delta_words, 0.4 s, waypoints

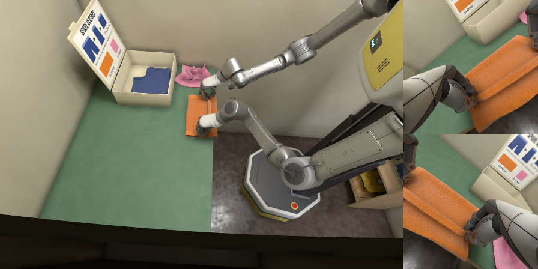R 62 846 726, 0 100 0, -100 0 3, 0, tips 17 43 134, 26 60 136, 7 60 135, -11 62 132. L 50 843 511, 0 100 0, 100 0 -7, 2, tips 17 -43 134, 26 -60 137, 7 -61 136, -11 -59 132. Base. Camera 1654, 3 87 50, 100 -3 0

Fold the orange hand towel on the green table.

R right 6 down 1 away 2 tipaway 0 open 49t496477500i497528497m499525500r500518499 L right 6 down 2 near 2 tipaway 0 open 46t496522500i498475497m500481499r500478500 B500500500
